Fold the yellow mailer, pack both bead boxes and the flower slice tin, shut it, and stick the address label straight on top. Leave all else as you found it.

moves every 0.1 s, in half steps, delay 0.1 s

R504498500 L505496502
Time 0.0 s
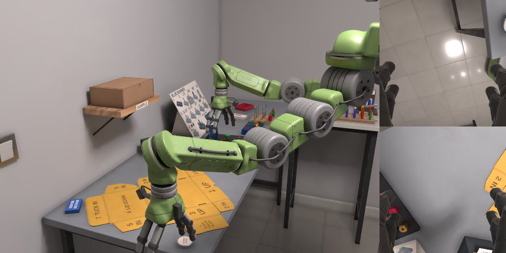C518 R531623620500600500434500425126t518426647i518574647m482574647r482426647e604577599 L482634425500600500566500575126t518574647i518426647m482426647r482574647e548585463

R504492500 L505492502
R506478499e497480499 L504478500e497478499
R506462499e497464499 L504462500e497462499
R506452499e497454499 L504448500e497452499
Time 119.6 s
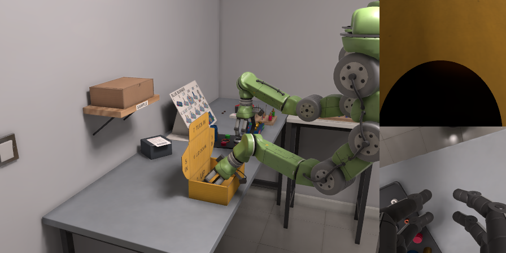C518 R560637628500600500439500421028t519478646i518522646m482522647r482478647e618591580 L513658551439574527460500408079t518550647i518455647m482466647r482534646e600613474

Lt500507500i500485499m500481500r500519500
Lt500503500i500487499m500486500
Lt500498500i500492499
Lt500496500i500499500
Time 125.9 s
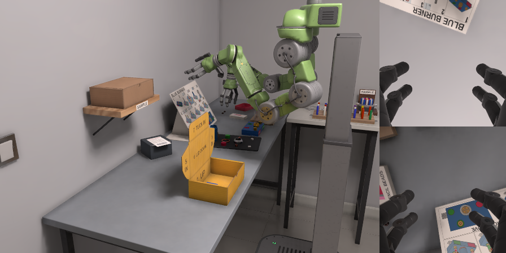C518 R555631761491600501442495419078t519453647i518547647m482547647r482454647e612591705 L503566677431535563451542424092t518554647i518446646m482446647r482553647e584600601

hold
hold
hold
hold
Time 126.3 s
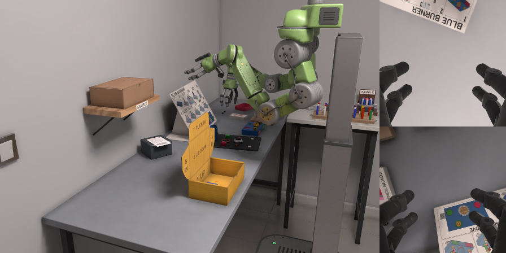C518 R556631760491600501442496419078t519453647i518547647m482547647r482454647e612591706 L503565676431535564451542424092t518554647i518446646m482446647r482553647e584600601

hold
hold
R504498500t500501500i500499500
R521510530501500497500m500499500
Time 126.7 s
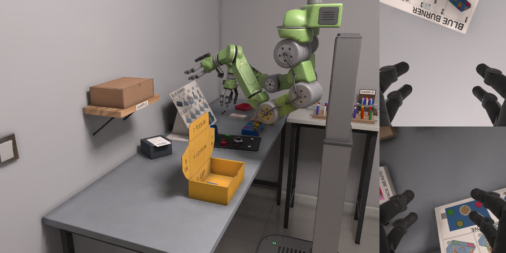C518 R556631761491600501442496419078t519453647i518547647m482547647r482454647e612591706 L503565676431535564451542424092t518554647i518446646m482446647r482553647e584600601

R537522562500500496500
R547528577499500494500
R548526579499500494500
R548524579502500495500
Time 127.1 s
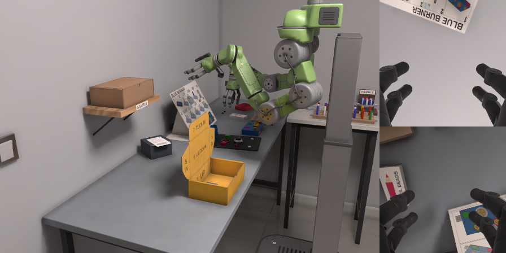C518 R563636774495600500442497419076t519454647i518546647m482546647r482454647e611591714 L502565676431535564451542424092t518554647i518446646m482446647r482553647e584600601

R547524577502500495500
R548524574502500495500
R545522569502500495500
R528514542
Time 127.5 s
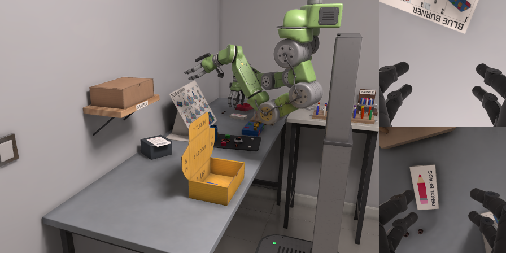C518 R574642791499600499442499419076t519454647i518546647m482546647r482454647e612590725 L503565676431535564451542424092t518554647i518446646m482446647r482553647e584600601

R511504513
R502498499
hold
R500502496502498499500t500502500i500497500m500498500r500502500
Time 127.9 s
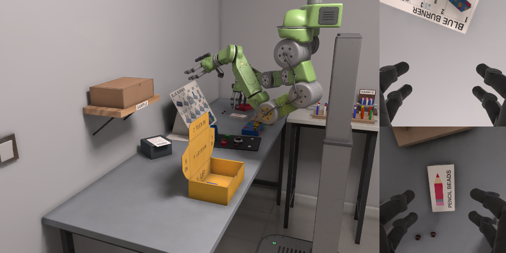C518 R576643795500600500442500419076t519454647i518546647m482546647r482454647e612590726 L503565676431535564451542424092t518554647i518446646m482446647r482553647e584600601

R501530497500494500500t500504500i500496500m500496500r500505500
R504558498500490500500t500499500i500499500m500500499r500501500
R504564498t500507499i500489499m500490499r500510499
R501554497t500502500i500498500m500498500r500502500
